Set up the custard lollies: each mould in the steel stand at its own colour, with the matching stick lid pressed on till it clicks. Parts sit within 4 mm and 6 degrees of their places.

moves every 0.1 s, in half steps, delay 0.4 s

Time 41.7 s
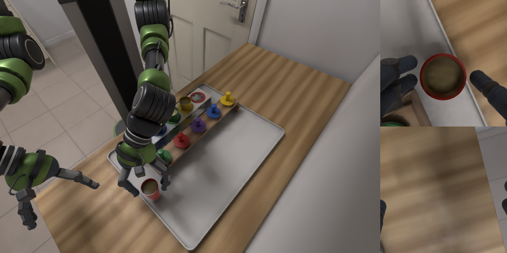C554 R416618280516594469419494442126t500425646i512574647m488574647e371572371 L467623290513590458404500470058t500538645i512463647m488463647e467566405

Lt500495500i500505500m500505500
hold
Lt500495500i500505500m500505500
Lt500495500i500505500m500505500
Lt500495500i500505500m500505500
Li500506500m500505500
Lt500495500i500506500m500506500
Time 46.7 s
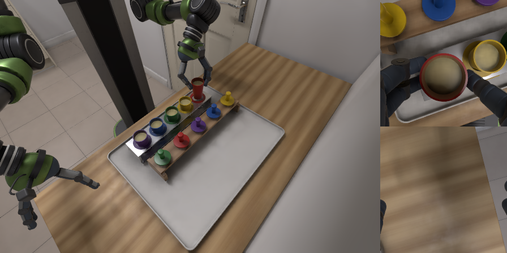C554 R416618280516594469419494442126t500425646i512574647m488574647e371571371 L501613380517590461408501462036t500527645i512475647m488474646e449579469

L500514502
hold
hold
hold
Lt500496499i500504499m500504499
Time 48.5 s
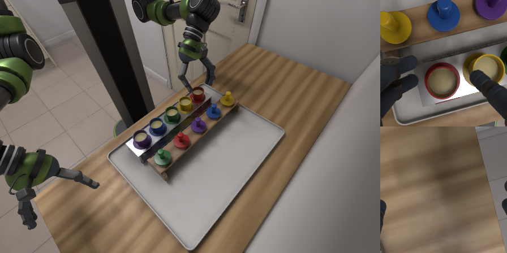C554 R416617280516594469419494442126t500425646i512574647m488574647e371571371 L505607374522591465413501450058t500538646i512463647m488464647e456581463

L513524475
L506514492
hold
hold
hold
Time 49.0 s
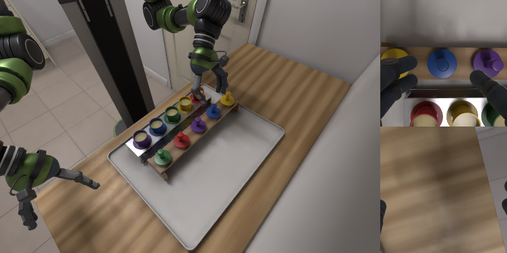C554 R416618280516594469419494442126t500425646i512574647m488574647e371571371 L513606358525593472426500433058t500538646i512463647m488463647e464581452

L500514502t500496500i500504500m500504500
L498528502t500488500i500512500m500512500
L498544502t500488500i500512500m500512500
L498548502t500488500i500512500m500511500
L498544502t500496499i500504499m500503499
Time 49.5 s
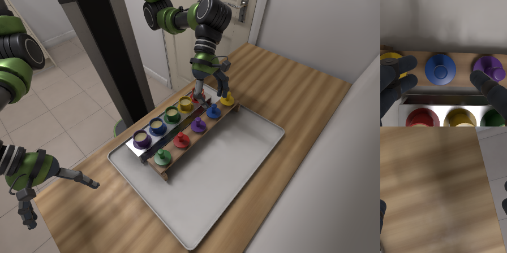C554 R416618280516594469419494442126t500425646i512574647m488574647e371571371 L514608356526592472427500432058t500538646i512463647m488463647e465581452

L498536502t500497500i500503500m500503500
L500522502t500496499i500503499m500502499
L500512502t500493498i500505499m500505499
Lt500499500i500501500m500501500
Lt500497499i500503499m500503500
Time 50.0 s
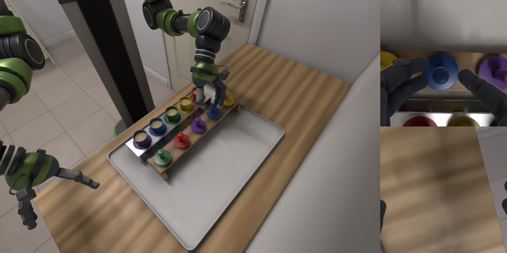C554 R416618280516594469419494442126t500425646i512574647m488574647e371571371 L514617356526592472427500432031t500525645i512476647m488476646e463581454

Lt500503501i500499501m500499501
hold
Lt500497501i500503501m500504501
Lt500496500i500505500
Li500506500m500505500
Lt500495500i500506500m500506500
Li500505500m500506500
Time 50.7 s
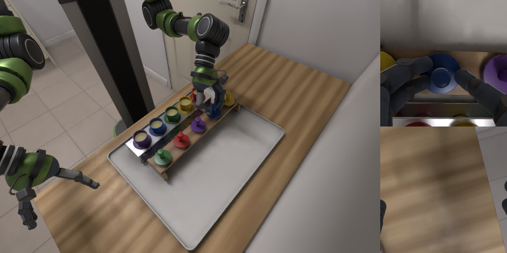C554 R416618280516594469419494442126t500425646i512574647m488574647e371571371 L514619356526592472427500432026t500522645i512479647m488479646e463581454

Lt500496501i500506500m500506500
Lt500495500i500506499m500506499
Lt500499500i500506500m500501500
Li500505500
Lt500496498i500501499m500504498
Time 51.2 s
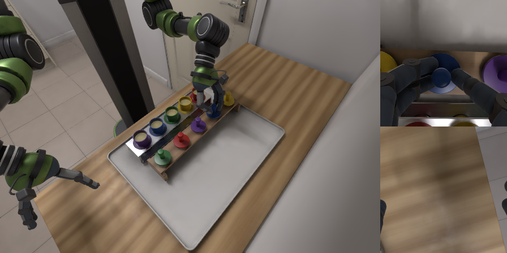C554 R416618280516594469419494442126t500425646i512574647m488574647e371571371 L514619356526592472427500432011t500515645i512487647m488487647e463581454

Lt500492497i500503498m500507498
Lt500490496i500504497m500509497
L498488502
L500468502i500505498
L500446502
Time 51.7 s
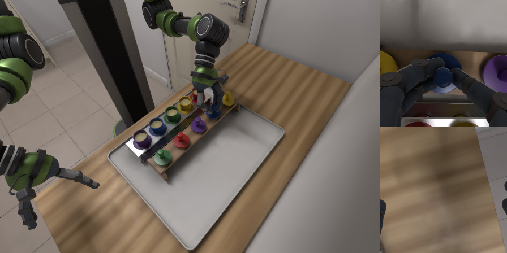C554 R416618280516594469419494442126t500425646i512574647m488574647e371571371 L514619356526592472427500432006t500513645i512492647m488488647e463581454

L500428502
L492418498
L478412495
L451414486502500500500
L421424480502500502500
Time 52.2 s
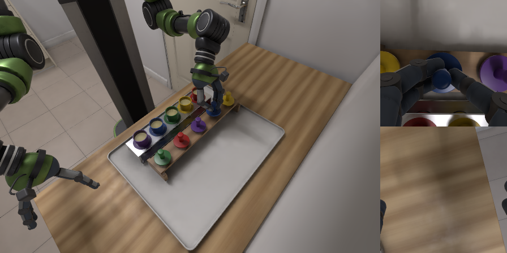C554 R416618280516594469419494442126t500425646i512574647m488574647e371571371 L514615356526592472427500432005t500512645i512492646m488489647e464581453

L395438473t500494498i500504498m500508497
L378456468502502504500t500495498i500503498m500507497
L372470466504502504500
L370484464i500503499
L370498464502500504500
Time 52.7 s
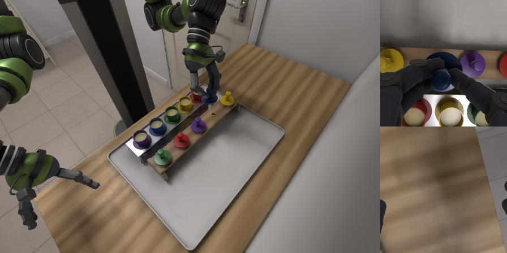C554 R416618280516594469419494442126t500425646i512574647m488574647e371571371 L506597354526593473427500432004t500512645i512492646m488489647e465581450

L372510466502502504500
L390522471
L417530480
L449530488500500502500t500494498m500508497
L474520497
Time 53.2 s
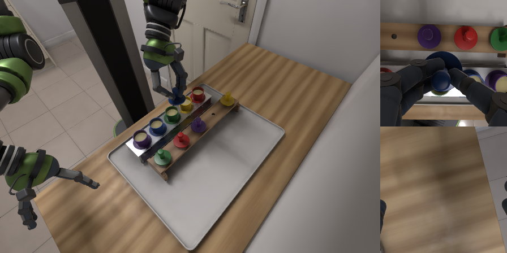C554 R416618280516594469419494442126t500425646i512574647m488574647e371571371 L479593346524594475427501432004t500512645i512492646m488489647e463581447

hold
hold
L500498502
hold
L500500502
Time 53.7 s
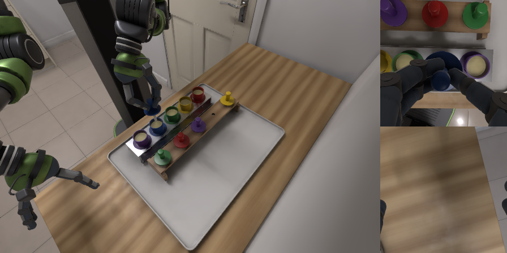C554 R416618280516594469419494442126t500425646i512574647m488574647e371571371 L465598342523594476426500432004t500512645i512492646m488489647e462581447

L502514502504500502500
L502530502510500504500
L502546500514500505500
L502554500514500505500
L502554500
L502548502
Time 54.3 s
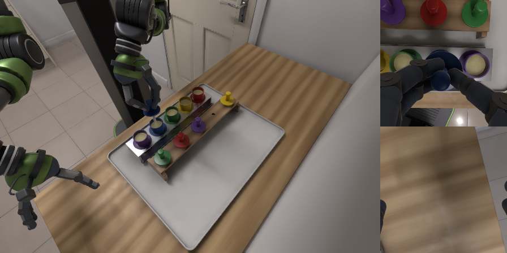C554 R416618280516594469419494442126t500425646i512574647m488574647e371571371 L465599343522595477426501432004t500512645i512492646m488489647e462581446

L500538504
L500530504m500509496
L500528504
L500528502
L500528502
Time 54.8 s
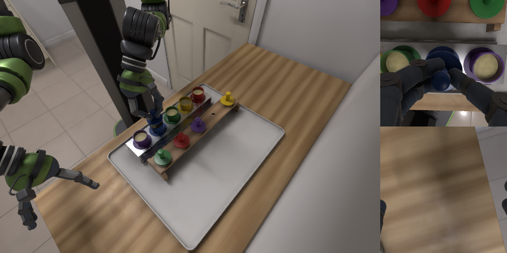C554 R416618280516594469419494442126t500425646i512574647m488574647e371571371 L466610342520597484426504432004t500512645i512492646m488489647e462581446

L500532504i500503499
L500534504t500493498m500509497
L500536502502500500500t500492497i500504498m500507499
hold
hold
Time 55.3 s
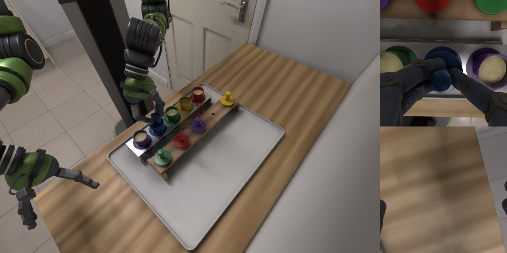C554 R416617281516594469419494442126t500425646i512574647m488574647e371571371 L466614342520597483426503432004t500512645i512493646m488490645e462581447

L500524504
L502514504
L502506504
L500500504
L500500504
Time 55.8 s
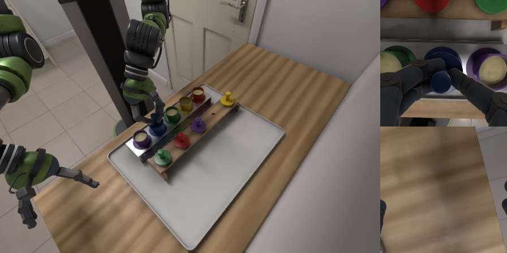C554 R416617281516594468419494442126t500425646i512574647m488574647e371571371 L466615342520597483426504432003t500511644i512493645m488489644e462581447

hold
hold
hold
L500500504t500496498i500502499m500503499
L500498502t500499500i500499500m500501500
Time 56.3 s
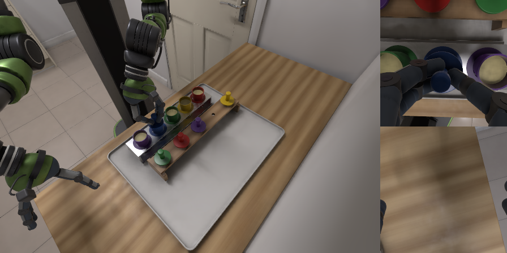C554 R416618280516594469419494442126t500425646i512574647m488574647e371572371 L466614342520597484426504432004t500512645i512493646m488490646e462581447

L500494502t500502500i500498500m500498500
L500488502t500503500i500497500m500497500
L500474502t500504500i500496500m500496500
L502460500t500508500i500489500m500492500
L516450491496500498500m500492500
L531446480494502496500i500492500
L556454463490502494500i500496501m500497501
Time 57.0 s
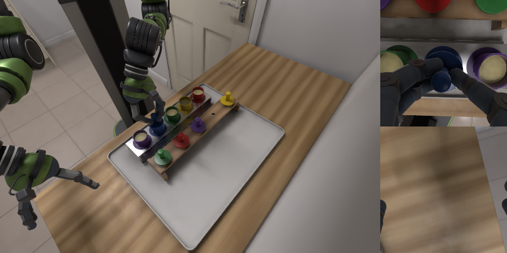C554 R416618280516594469419494442126t500425646i512574647m488574647e371571371 L466613342520597484426504432009t500515645i512490646m488487646e462581447

L576466448486502493500t500501500i500498501
L587490442484502491500
L585508444484502491500
L566526459486502493500
L543532474
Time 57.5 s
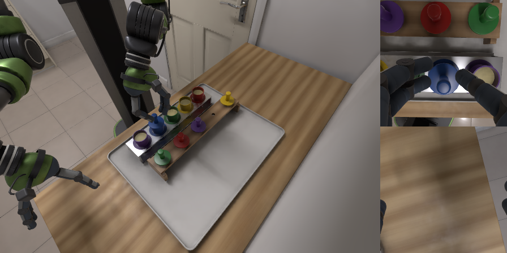C554 R416618280516594469419494442126t500425646i512574647m488574647e371571371 L473603337522595479426502433026t500522645i512479646m488479647e464580441

L521526489
hold
L502504500498500498500
hold
hold
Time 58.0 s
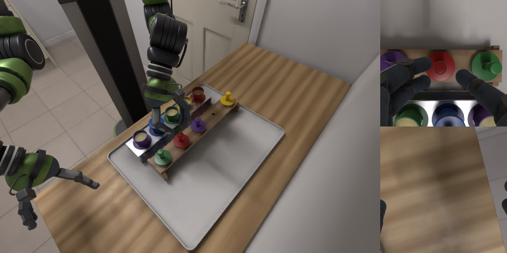C554 R416618280516594469419494442126t500425646i512574647m488574647e371572371 L486607328526592471425500434027t500522645i512479647m488479647e466579437

hold
L498514504
L498528504
L498544504
L500548502
L500546502
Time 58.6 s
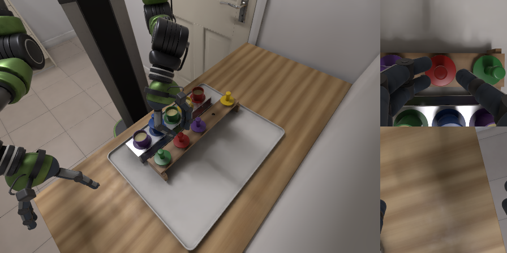C554 R416618280516594469419494442126t500425646i512574647m488574647e371571371 L486608328526592470425500434027t500522645i512479647m488479647e466579438

L500536502
L500522502
L500510502
hold
hold
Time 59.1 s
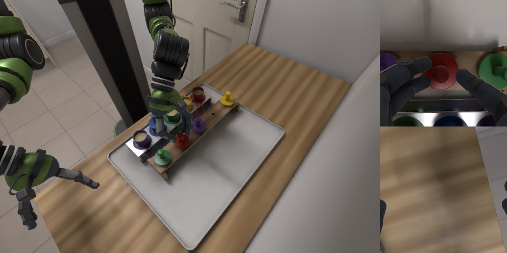C554 R416618280516594469419494442126t500425646i512574647m488574647e371571371 L486617328526592470425500434027t500522645i512479647m488479647e466580439

hold
Lt500496500i500504500m500505500
Li500505500
Lt500496500i500505500m500506500
Lt500496500i500505500m500506500
Lt500496500i500505500m500506500
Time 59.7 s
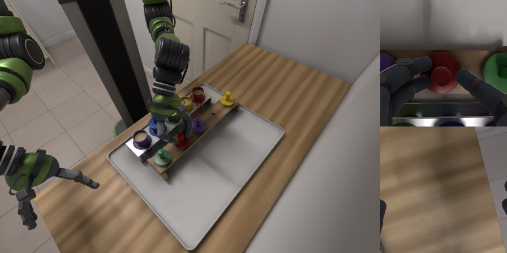C554 R416618280516594469419494442126t500425646i512574647m488574647e371571371 L486619328526592470425500434026t500522645i512479647m488479647e465580440

Lt500496500i500505500m500506500
Lt500496501i500505500m500506500
Lt500496501i500505500m500506500
Lt500501500i500506500m500501500
Lt500497498i500503498m500503498
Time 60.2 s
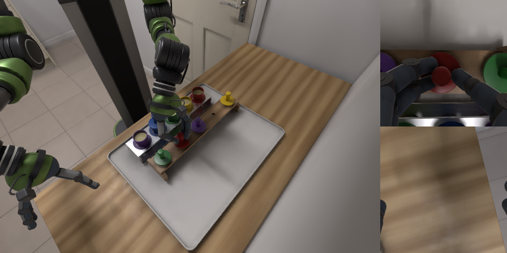C554 R416618280516594469419494442126t500425646i512574647m488574647e371571371 L486619328526592470425500434012t500516645i512486647m488487647e465580440

Lt500493496i500504497m500505497
Lt500491496i500504497m500506497
L500494502t500493497i500503498m500504498
L500478502t500494498
L500456502m500505498
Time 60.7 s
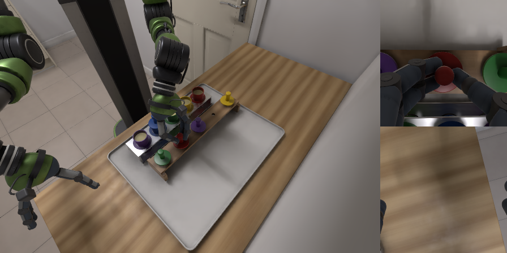C554 R416618280516594469419494442126t500425646i512574647m488574647e371571371 L486619328526592470425500434008t500515646i512490647m488490647e465580440

L500434502i500505498
L500420504
L505412520
L510410540t500494498
L520418573502500502500
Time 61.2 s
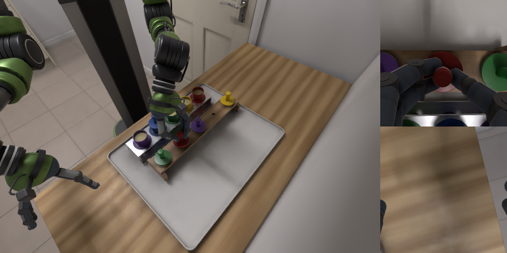C554 R416618280516594469419494442126t500425646i512574647m488574647e371571371 L486616328526592470425500434006t500513645i512489646m488491646e466580439

L527432601m500506498
L534450622504498504500t500493497i500506498
L537466632m500507497
L537482636504498504500
L537494638504498502500
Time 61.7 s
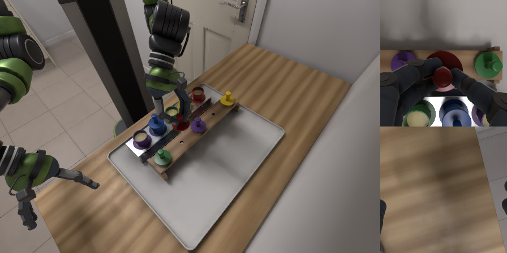C554 R416618280516594469419494442126t500425646i512574647m488574647e371572371 L488598335526592470425500434006t500513645i512490646m488491646e466580442

L537506636504498502500
L534516628504498502500
L527528603
L518532573
L510526542
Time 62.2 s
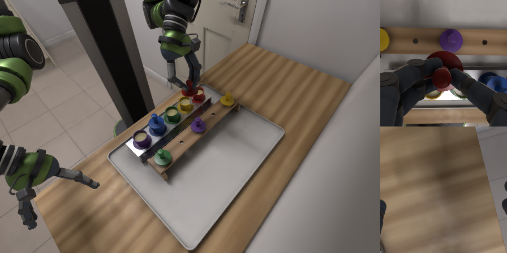C554 R416618280516594469419494442126t500425646i512574647m488574647e371571371 L495592359524593472426499433005t500512644i512490646m488491646e462581455

hold
hold
hold
hold
hold
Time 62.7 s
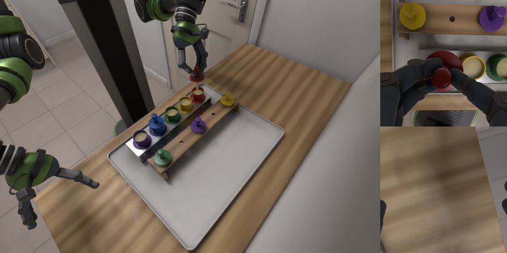C554 R416617280516594469419494442126t500425646i512574647m488574647e371571371 L500597379524594474426500433005t500512644i512490646m488491646e453580468

L500514504506500500500
L500530504512500501500
L500548504516500501500
L500556502516500501500
L500556502
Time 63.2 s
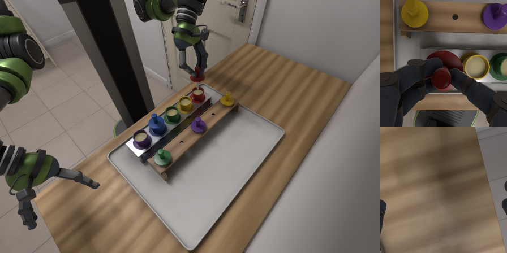C554 R416618280516594469419494442126t500425646i512574647m488574647e371571371 L501598379524594474426500432005t500512644i512490646m488491646e452580469

L500548502
L500538504
L498530504
L498528502
L500528502
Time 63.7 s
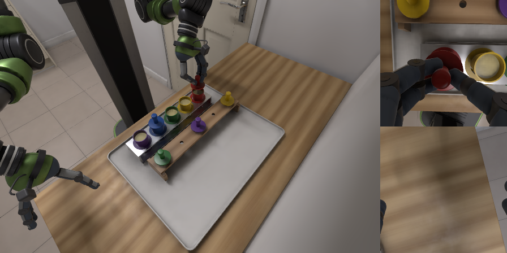C554 R416618280516594469419494442126t500425646i512574647m488574647e371571371 L501609380523596483426506433004t500512644i512490646m488491646e453580468

L500528502
L498534504
L500534504
L500536504
hold
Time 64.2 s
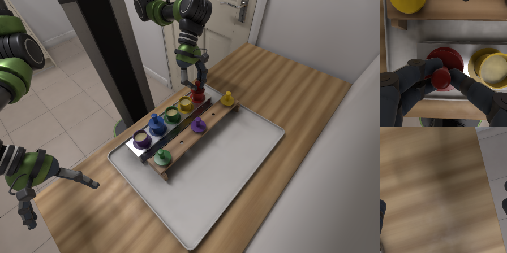C554 R416617280516594469419494442126t500425646i512574647m488574647e371571371 L501614380523596483426506433004t500512644i512491646m488491646e452580469

hold
L500524504
L500514504
L500506504
L500500504
L498500504
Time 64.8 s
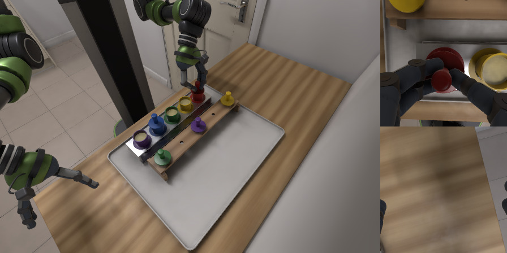C554 R415617281516594469419494442126t500425646i512574647m488574647e371571371 L501615380524596483426506433004t500512644i512491645m488491644e452580469

L498500504
hold
hold
L500502502
hold
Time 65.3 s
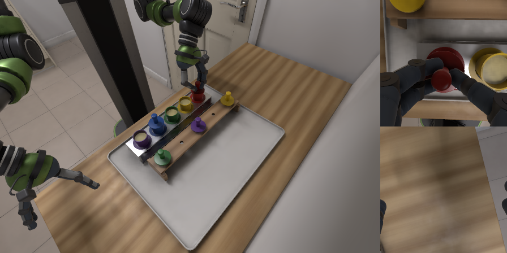C554 R416618280516594469419494442126t500425646i512574647m488574647e371571371 L501614380523596484426506433005t500513644i512491646m488491645e452580469

Lt500496499i500503499m500503499
L500500502t500499500i500501500m500501500
L500496502t500502500i500498500m500498500
L500492502t500503500i500497500m500497500
L500480502t500504500i500496500m500496500
L500460502t500508500i500490500m500490501
L510438498498496500500m500490501
L530420491496492498500t500504501
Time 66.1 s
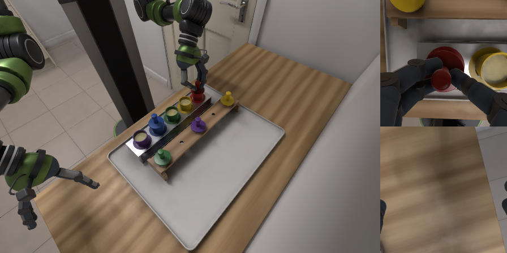C554 R416618280516594469419494442126t500425646i512574647m488574647e371571371 L501614380523596483426506433007t500514645i512489646m488490645e452580469

L559422481492486496500
L591442474490482496500t500501501
L610478467488478497500
L616516464488478497500
L599542471488482497500
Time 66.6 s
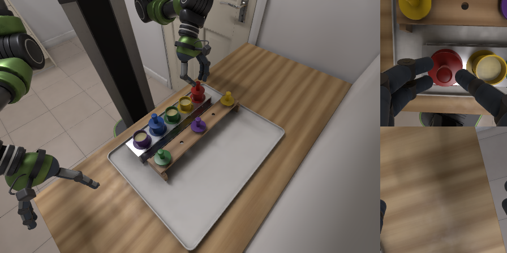C554 R416617280516594469419494442126t500425646i512574647m488574647e371571371 L503605379524596483427506431025t500522645i512480646m488480646e454580466

L567554481492488496500
L536548492494492496500
L514530497
hold
L500504502
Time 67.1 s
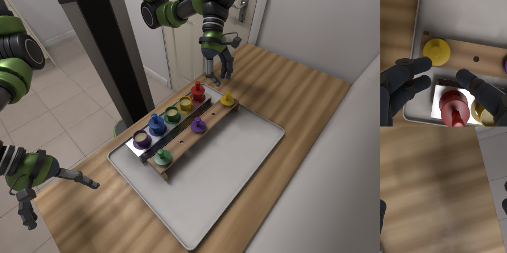C554 R416618280516594469419494442126t500425646i512574647m488574647e371571371 L525603372528594479438501421027t500523646i512479646m488479646e463581455

hold
hold
L500514502
L498530502
L498544502
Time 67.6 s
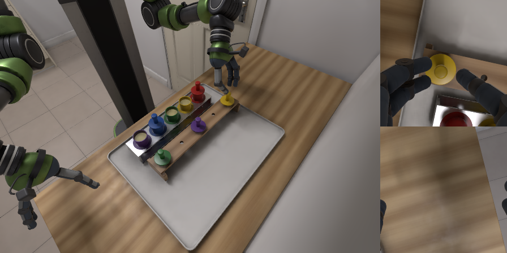C554 R416618280516594469419494442126t500425646i512574647m488574647e371571371 L528608371530593477440500420027t500523646i512479646m488479646e463581455

L498548502
L498544502
L500536502
L500524502
hold
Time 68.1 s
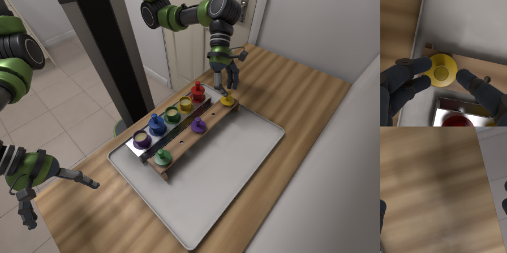C554 R416618280516594469419494442126t500425646i512574647m488574647e371571371 L528613371530593478440500420027t500523646i512479646m488479646e461581456

hold
hold
hold
Lt500495500i500505500m500505500
hold
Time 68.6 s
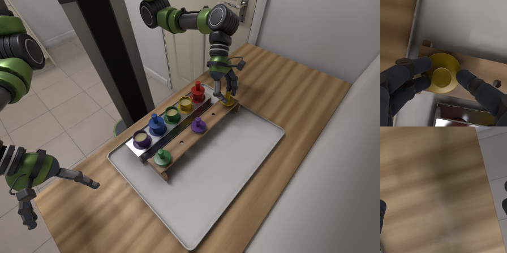C554 R416618280516594469419494442126t500425646i512574647m488574647e371571371 L528619371530593478440500420027t500523646i512479646m488479646e461581457

Lt500494500
Lt500494500i500505500m500505500
Lt500494500i500505500m500505500
Lt500494500i500505500m500505500
Lt500494500i500505500m500505500
Lt500499500i500505500m500500499
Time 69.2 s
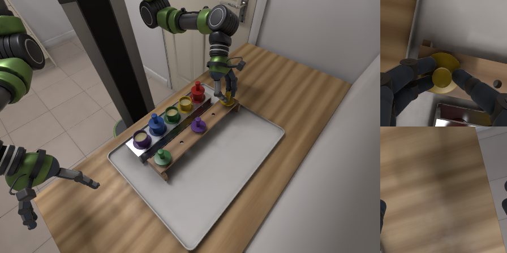C554 R416618280516594469419494442126t500425646i512574647m488574647e371571371 L528619371530593477440500420015t500516646i512484646m488484646e461581457

Lt500498499i500501500m500502500
Lt500494497i500503498m500504498
Lt500491496i500504498m500507498
Lt500493497i500504498m500506498
L498488500
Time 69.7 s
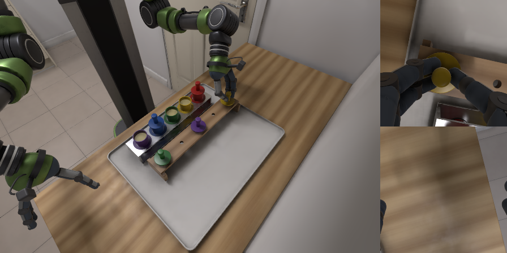C554 R416618280516594469419494442126t500425646i512574647m488574647e371571371 L528619371530593477440500420008t500513646i512489647m488487647e461581457

L498468500m500506498
L498446500
L500428502m500507498
L492416500i500504498
L478408499t500493497
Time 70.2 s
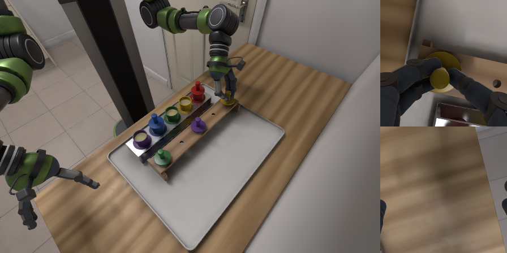C554 R416618280516594469419494442126t500425646i512574647m488574647e371571371 L528617371530593478440500420006t500511645i512489646m488487647e461581457

L450410496502500502500m500507497
L420420494504502504500
L391436491i500505498
L375458490504502504500
L367480490502502504500t500492497m500508497
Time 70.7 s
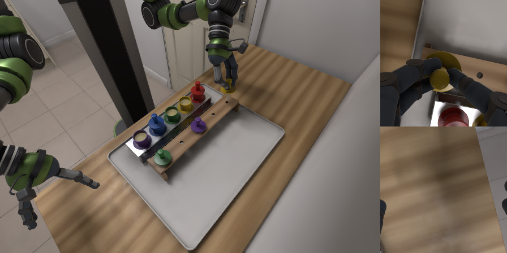C554 R416618280516594469419494442126t500425646i512574647m488574647e371571371 L525601370530593478440500420005t500510645i512489646m488487647e463581455

L367500488502502506500
L385518492
L416530494
L448530499500500502500
L474522499
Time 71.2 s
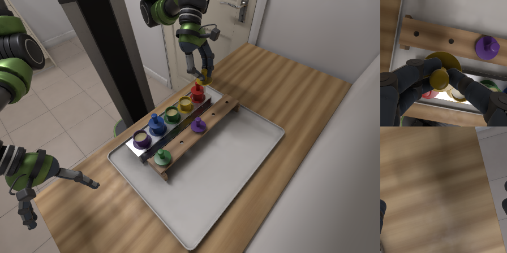C554 R416618280516594469419494442126t500425646i512574647m488574647e371571371 L500593368528594480439501420005t500510645i512489646m488487647e459581460

hold
hold
hold
hold
L500514502504500502500
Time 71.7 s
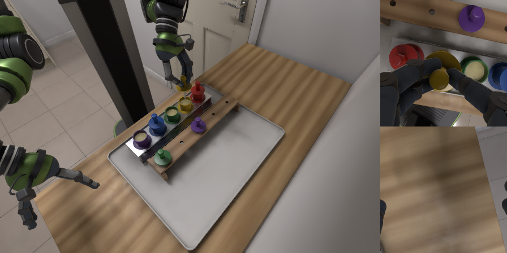C554 R416618280516594469419494442126t500425646i512574647m488574647e371571371 L489598367526594480439500420005t500510645i512489646m488487647e458581466

L500530502506500502500
L500548502510500502500
L500556502510500502500
L500554502
L500548502
L498538502
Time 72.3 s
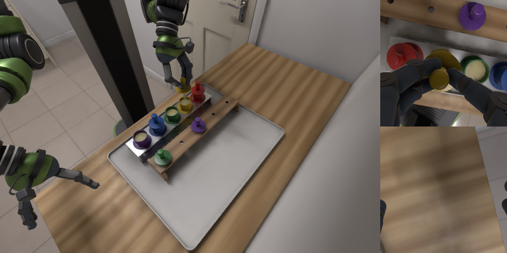C554 R416618280516594469419494442126t500425646i512574647m488574647e371571371 L489601367525595483439502420005t500510645i512489646m488487647e458581466

L498530502
L498528502
L500528502
L500528502t500493497m500509496
L500534504
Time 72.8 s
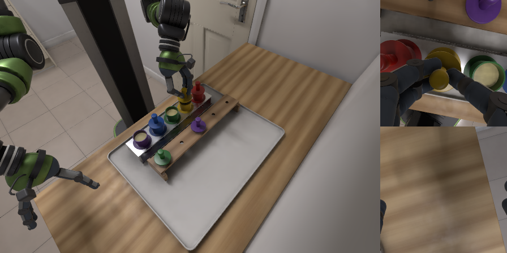C554 R416618280516594469419494442126t500425646i512574647m488574647e371571371 L489611367525596486439504421005t500510645i512489646m488487647e458581467

L500536504
L500536504t500492497m500507499
L500536504
L502534504
L502524504
